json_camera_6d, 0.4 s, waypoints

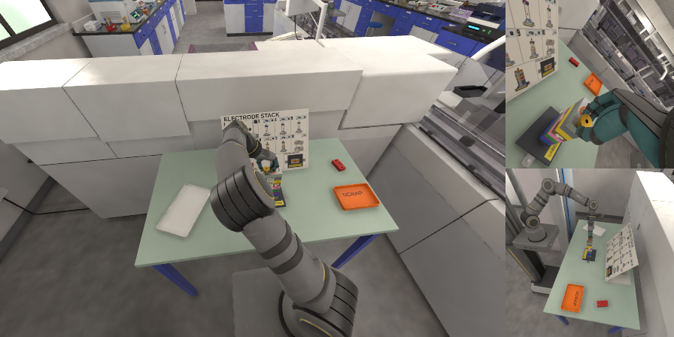R 53 2 744, 0 67 74, 100 -5 5, 18, tips 14 24 104, 20 54 105, 5 54 105. Base. Head -8 48. Camera 762, 0 -67 -74
{"arm": {"position": [0.053, 0.002, 0.744], "rotation": [-0.072, -0.740, 0.668, 0.997, -0.051, 0.051], "gripper": 0.018, "thumb": [0.014, 0.024, 0.104], "index": [0.020, 0.054, 0.105], "middle": [0.005, 0.054, 0.105]}, "base": [0.000, 0.000, 0.000], "head": [-0.138, 0.838]}

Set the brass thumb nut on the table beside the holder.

{"arm": {"position": [0.054, 0.001, 0.743], "rotation": [-0.858, -0.379, 0.346, 0.513, -0.637, 0.575], "gripper": 0.002, "thumb": [0.014, 0.037, 0.100], "index": [0.019, 0.048, 0.103], "middle": [0.005, 0.049, 0.103]}, "base": [0.000, 0.000, -0.001], "head": [-0.138, 0.838]}
